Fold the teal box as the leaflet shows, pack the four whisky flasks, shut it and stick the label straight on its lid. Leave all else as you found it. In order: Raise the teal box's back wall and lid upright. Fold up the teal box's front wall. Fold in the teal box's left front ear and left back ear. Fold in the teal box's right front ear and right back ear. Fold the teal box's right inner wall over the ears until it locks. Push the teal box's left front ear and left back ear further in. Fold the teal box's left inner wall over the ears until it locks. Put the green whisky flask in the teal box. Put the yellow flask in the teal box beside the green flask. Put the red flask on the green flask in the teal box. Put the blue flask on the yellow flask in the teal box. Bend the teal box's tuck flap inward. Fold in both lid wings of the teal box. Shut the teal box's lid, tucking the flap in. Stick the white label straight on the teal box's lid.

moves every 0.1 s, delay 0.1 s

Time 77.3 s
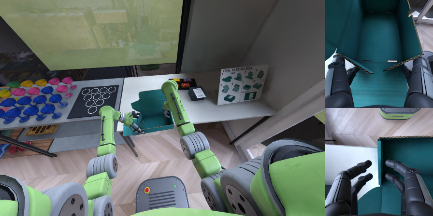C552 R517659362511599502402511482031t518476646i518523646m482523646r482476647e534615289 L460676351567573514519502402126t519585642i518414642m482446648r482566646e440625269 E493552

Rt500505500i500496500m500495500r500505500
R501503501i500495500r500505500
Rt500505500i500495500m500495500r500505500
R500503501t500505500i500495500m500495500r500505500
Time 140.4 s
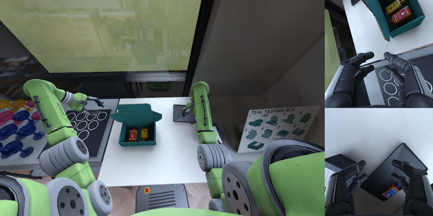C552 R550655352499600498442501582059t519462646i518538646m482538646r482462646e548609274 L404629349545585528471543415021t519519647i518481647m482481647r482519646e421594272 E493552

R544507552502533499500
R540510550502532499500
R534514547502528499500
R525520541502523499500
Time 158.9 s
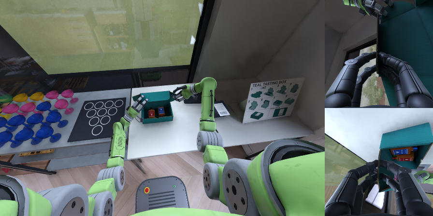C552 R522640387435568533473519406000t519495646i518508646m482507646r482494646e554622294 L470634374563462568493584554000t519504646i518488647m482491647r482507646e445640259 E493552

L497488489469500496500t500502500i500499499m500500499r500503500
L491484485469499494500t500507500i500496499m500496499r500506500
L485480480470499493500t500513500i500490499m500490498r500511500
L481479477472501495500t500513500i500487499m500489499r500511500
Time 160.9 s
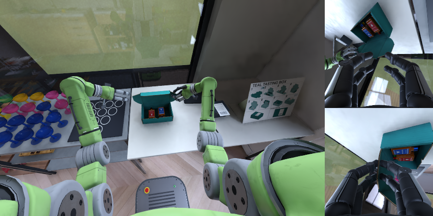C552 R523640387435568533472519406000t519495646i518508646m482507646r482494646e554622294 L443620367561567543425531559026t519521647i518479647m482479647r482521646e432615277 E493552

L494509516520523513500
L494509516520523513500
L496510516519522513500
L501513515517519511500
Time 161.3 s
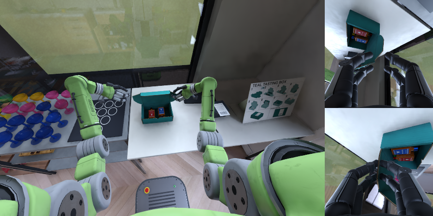C552 R523640387435568533472519406000t519495646i518508646m482507646r482494646e554622294 L441624375563566540449497586026t519521647i518479647m482479647r482521646e429615284 E493552

L505515512514515509500
L504510506508508506500
L502502501503502502500
hold
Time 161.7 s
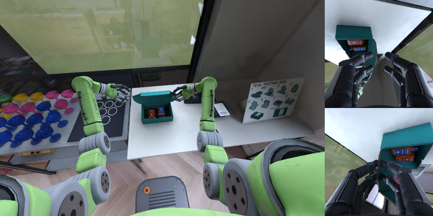C552 R523640387435568533472519406000t519495646i518508646m482507646r482494646e554622293 L442630379563567539467478592026t519521647i518479647m482479647r482521646e429616287 E493552

L500499498
Rt499519489i500472482m500471481r500526484 L501500499501500500500t500497500i500503500m500503500r500498501
Rt499518490i500474484m500473483r500524486 L508506501505498500500t500494500i500505500m500506500r500496501
Rt499517491i500475485m500474484r500523487 L515513503509496501500r500496500
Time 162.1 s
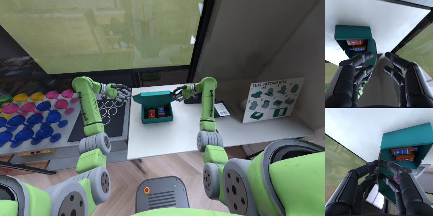C552 R523640387435568533472519406000t519495646i518508646m482507646r482494646e554622294 L443630380563566541467476591024t519520647i518480647m482480647r482520647e429616287 E493552

Rt500516492i500476486m500475485r500522488 L518516503t500494500i500505500m500506500r500494500
Ri500477487m500476486r500521489 L517515503502498500500t500494500i500505500m500506500r500494500
Rt500515492 L515515502501499500500t500494500i500505500m500506500r500495500
Ri500478487m500477486 L512512502t500494500i500505500m500506500r500494500
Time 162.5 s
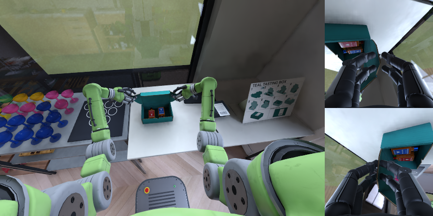C552 R523640387435568533472519406000t519495646i518508646m482507646r482493646e554622294 L450637382561564548463469588010t519512647i518486647m482487647r482514647e434623283 E493552

Ri500478488r500520489 L508507501t500494500i500505500m500506500r500494500
L504503499t500499500i500505500m500501500r500494500
L502501499i500505500r500494499
R499499498501501500500t500514493m500478487 L502501498499499500500t500495498i500503499m500506498r500495498
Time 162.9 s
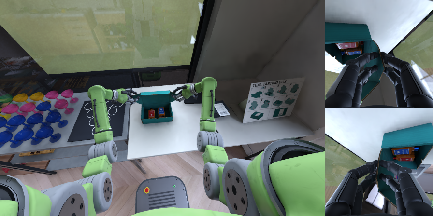C552 R523640387435568533472519406000t519495646i518508646m482506646r482493646e554622294 L453640382561563548463469588001t519508647i518491647m482491647r482509647e436625282 E493552

R500499497502505501500 L503501494497491499500t500488495i500510495m500515494r500487494
R500499496503510501500 L504501490496483497500t500482492i500518491m500522489r500480489
R499499494503513502500 L505500488495479497500t500482491i500521489m500524487r500477487
R499499493502515502500i500479488 L505500489495478497500i500520489
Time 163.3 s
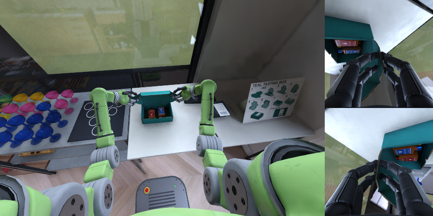C552 R523640386438567541463522410000t519494646i518508646m482507646r482493646e553624289 L454640380553564555448474581000t519506647i518493646m482493647r482507646e438628277 E493552

R498500493499518502500 L506500490496478496500
R495499492497521503500i500479489 L506500491497478496500
R494499491497522504500 L507500492497478496500
R494499491497522504500 L508500493497478495500
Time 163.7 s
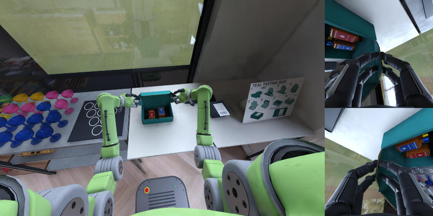C552 R522641384450566556438518424000t519494647i518507645m482507646r482493646e550629280 L456640377536566566423481561000t519506647i518493646m482493647r482507646e444632268 E493552

R493499492497522505500 L508500494498478495500
R492499493498522505500 L509500495498478495500
R492499493498521505500 L510500495498478495500
R491499494498521505500 L510500496499479495500
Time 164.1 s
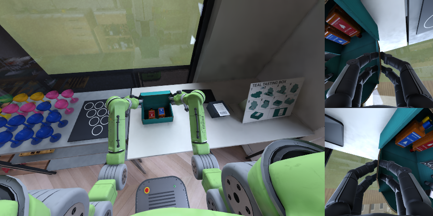C552 R519641382467567567416511448000t519494646i518507645m482507646r482494646e546632271 L459640375518567572406489533000t519506647i518493646m482493647r482506646e448634262 E493552

R491499495498522505500 L510500497500479495500
R490498496499522505500 L510500498500478495500
R490499496500522505500 L510500499500478495500r500480489
R491500495501520505500 L510500498501480496500
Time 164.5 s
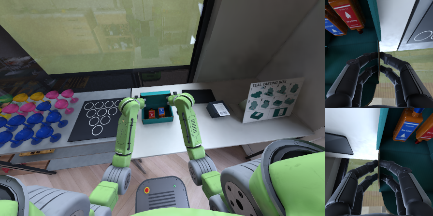C552 R516641380486567573403504478000t519494646i518507646m482507646r482494646e543632267 L462640374498566575400496501000t519506646i518493646m482493647r482506646e453635259 E493552

R494504491506514505500 L508504493507486497500
R497508487512508504500 L506509488513492499500
R500512483518503503500 L504513483518497501500
R501516481521500503500 L502517481521500502500
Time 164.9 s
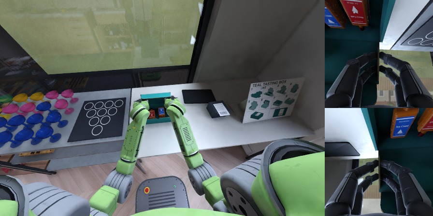C552 R514643376496557582400499497000t519494646i518508646m482507646r482494646e542635260 L465642371485556582402501482000t519506646i518492646m482493647r482506646e455637254 E493552

R502518482522500502500 L501520483522500502500
R502520485523500502500 L501522485522500502500
R502521488522500502500r500518490 L500523488520501503500
R501521490519500502500 L500523490518501503500
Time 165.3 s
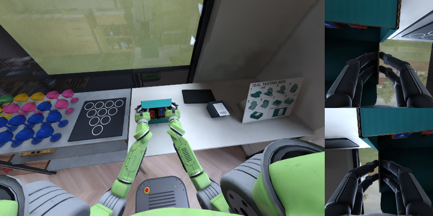C552 R515649371495526596400497496000t519494646i518508646m482507646r482494645e550641243 L465649365484526595402504482000t519506646i518492646m482493647r482506645e449643236 E493552

R500517493513499502500 L501518493513501501500
R499510496 L501511497
R500505499501500500500 L500506499500500500500
R500503500
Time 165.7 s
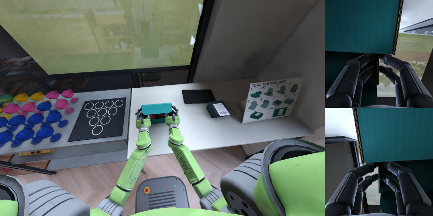C552 R515653368494510599400495495000t519494646i518508646m482506645r482493645e553644237 L466653363485509598401505484000t519506646i518492646m482493646r482506645e447645229 E493552

hold
Ri500480489m500479489r500518491
Rt500507497i500490495m500490495r500509496
R501503499499499499500t500499500i500500501m500500501r500501500 Li500521488r500481490
R501503498i500501500m500501500r500499500
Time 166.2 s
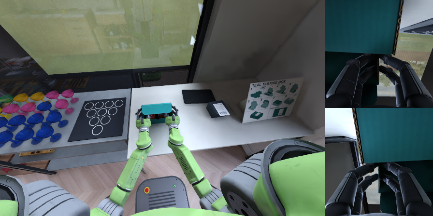C552 R515653368494509599400495494000t519494647i518508646m482507646r482493645e553644237 L466653363484509598401505484000t519505646i518492646m482493646r482506645e447645230 E493552

Rt500499500i500501500m500502500r500499500
R501502499t500499499i500502499m500502499r500499499
R501501499t500498499i500503499m500503499r500498499
R501500498t500490499i500509500m500509500r500490500
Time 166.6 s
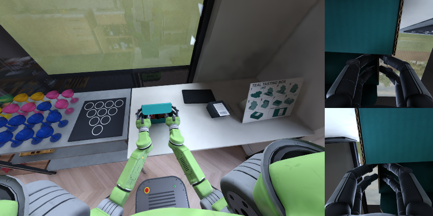C552 R515654367493510599400496494003t519491647i518510646m482509646r482490646e553644236 L466653363484509598401504484000t519506646i518492646m482493646r482506645e447645229 E493552

R501500498500499499500t500483499i500514501m500515501r500483501
R501500497t500477498i500518501m500519501r500481501
R501499495t500484500 Li500522488r500481492
R501500487t500494501i500509500
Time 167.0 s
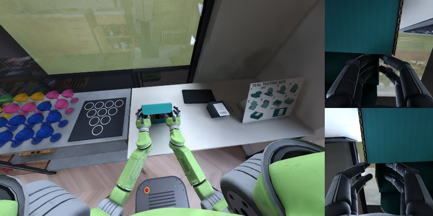C552 R516654366493510599400497493039t519470645i518525647m482525646r482474646e554644235 L466653363484509598401504484000t519506646i518492646m482493646r482506645e447645229 E493552

R503500476500499499500t500501501m500504500
R505499467498499500500
R506497461494499503500
R506492459490500506500t500501500
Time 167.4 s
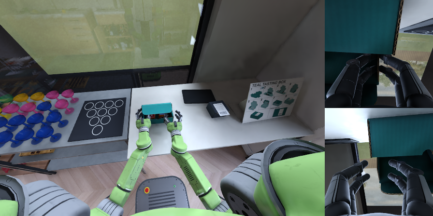C552 R517654355491513599400496492047t519468646i518531647m482531646r482469646e559642227 L466653363485509598401504484000t519506646i518492646m482493646r482506646e447645229 E493552

R506487461485502510500
R500480471481506515500
R490474485479509520500
R484471495478512522500
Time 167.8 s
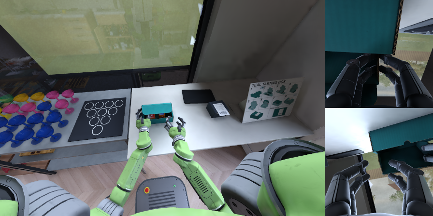C552 R518647340493535594403477501046t519469646i518531647m482531646r482469646e568635219 L466652363485509598401504484000t519506646i518492646m482493646r482506646e447645230 E493552

R482469499478513522500
R480469502478514522500
R479470504478515522500
R477472511480517521500
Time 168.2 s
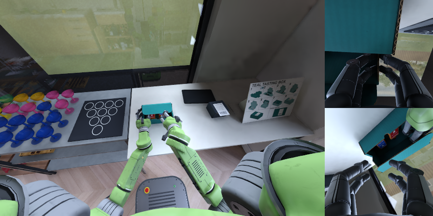C552 R510635339494561579419451531046t519469646i518531647m482531646r482469646e558635235 L466652363485509598401504484000t519506646i518492646m482493646r482506646e447645230 E493552

R475476519481520519500
R472479524482523518500
R472480526483524518500
R471485528483523517500
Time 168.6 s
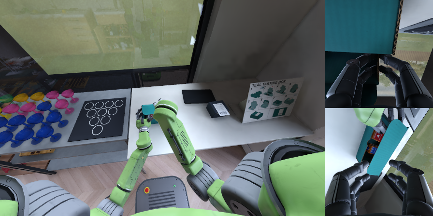C552 R499626347496579561450445567046t519469646i518531647m482531646r482469646e540627258 L466652362484509598401504484000t519506646i518492646m482493646r482506646e447645230 E493552

R471494531482522514500
R474504529484519511500
R480514524488514507500
R488521516493509504500
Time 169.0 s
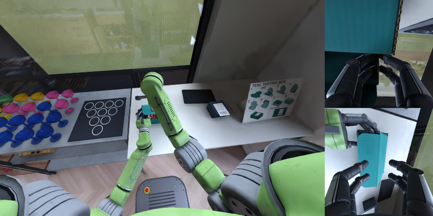C552 R487625359496591541484459590046t519469646i518531647m482531646r482469646e527610278 L466652362485509598401504484000t519506646i518492646m482493646r482506646e447645229 E493552

R495523508
R499518503500500501500 Li500522487r500482492
R501509500
hold
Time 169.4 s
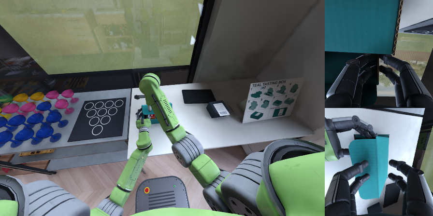C552 R485633362496593537490462592046t519469646i518531647m482531646r482469646e525610282 L466653362485509598401504484000t519506646i518492646m482493646r482506646e447645229 E493552

hold
hold
Re496509506
Re496509506
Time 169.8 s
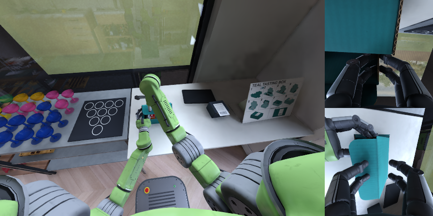C552 R485633362496593537490462592046t519469646i518531647m482531646r482469646e525610282 L466653362485509598401504484000t519506646i518492646m482493646r482506646e447645229 E493552

hold
Lt500488495i500516492m500517492r500487495
Lt500497499i500505498m500505498r500496499
L499504499t500501500i500499500m500499500r500501500
L500504498i500499500m500499500r500501500
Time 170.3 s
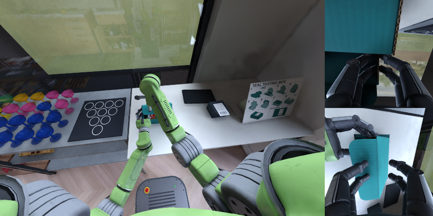C552 R485633362496593537490462592046t519469646i518531647m482531646r482469646e525612282 L466653362485509598401504484000t518506647i518492646m482493647r482507646e447645229 E493552

Lt500501499i500498499m500499499r500502499
L500501498t500501499i500497500m500498500
L500500498500500501500t500506499i500494500m500494500r500506500
Re498504504 L500499498t500510499i500491500m500491500r500509500
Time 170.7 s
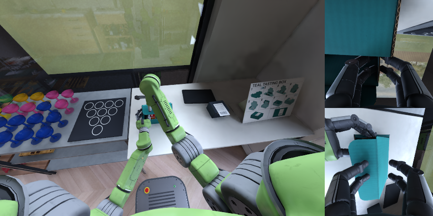C552 R485633362496593537490462592046t519469646i518531647m482531646r482469646e525612282 L466654361485510598401504484003t518509647i518490646m482490646r482509646e447645228 E493552

L500499498t500510499i500494500m500493500r500508501
L500500498500501500500t500505500
L501500496t500501500
L502500488t500498500
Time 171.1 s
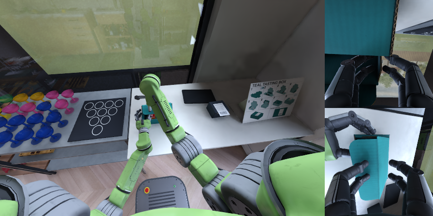C552 R485633362496593537490462592046t519469646i518531647m482531646r482469646e525612282 L466654361485510598401503485021t518520646i518483646m482483647r482517646e446645228 E493552

L502500478500500501500
Rr500500501 L501499471
L496499468499499501500
Rr500499501 L482499471498495502500
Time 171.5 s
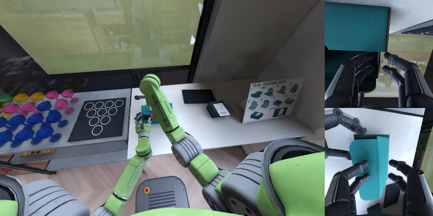C552 R485633362496593537490462592046t519469646i518531647m482531646r482469646e525612282 L467654353485510598401503485019t518518646i518483646m482482647r482518647e443644221 E493552

L468499477498492502500
L458498488495493500500
L454496499491493499500
L462493512485491498500
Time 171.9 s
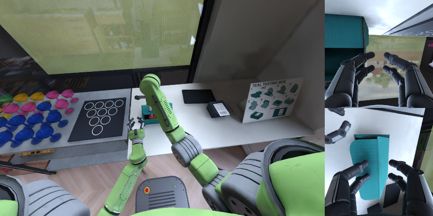C552 R485633362496593537490462592046t519469646i518531647m482531646r482470647e525612282 L454654343477515596403500477019t518518646i518483646m482482647r482518647e440641211 E493552

Rr500498500 L474491523478490497500
L485492533474493496500
L493494539473499494500
L498495545475508492500
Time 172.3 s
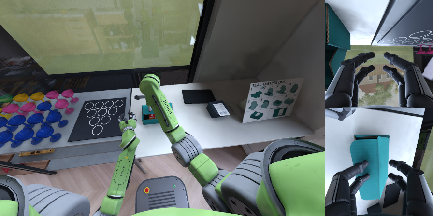C552 R485633362496593537490462592046t519469646i518531647m482531646r482469647e525612282 L440652352467543584406495466019t518518646i518483646m482482647r482518647e448641226 E493552

L501497548478516490500
Rr500499500 L503499545480519486500
L505499538482519482500
L506500530483517478500
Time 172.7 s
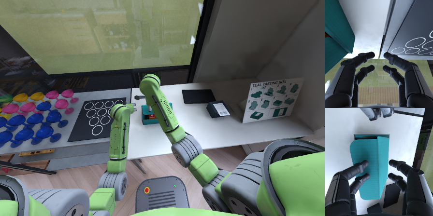C552 R485633362496593537490462592046t519469646i518531647m482531646r482469647e525612282 L441652372491573568401501485019t518518646i518483646m482482647r482518647e449635258 E493552

L507501526484516476500
L511503525486515474500
L517506527489515472500
L525509530494514471500
